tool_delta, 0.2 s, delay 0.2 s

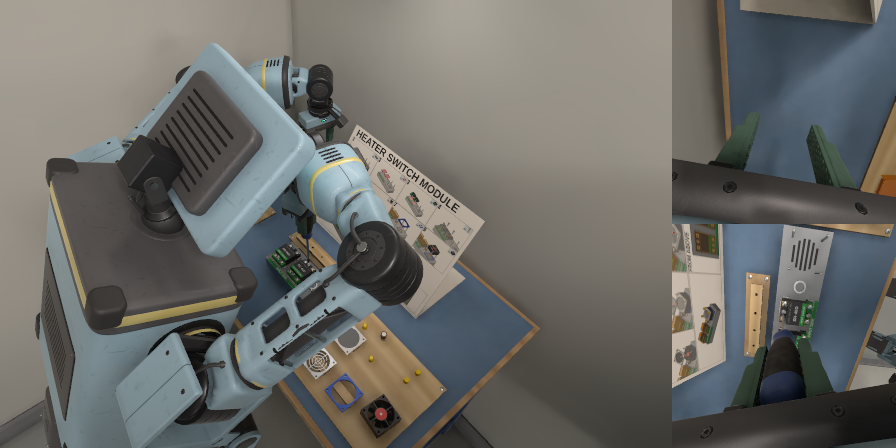R -37 759 640, 1 100 1, -50 1 -87, 29. L -16 847 1014, 1 100 0, -85 1 -52, 51. Base. Camera 973, 3 76 64, 100 -4 0

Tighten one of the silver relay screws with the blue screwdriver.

R499502500500499390471 L500500501 B500500500
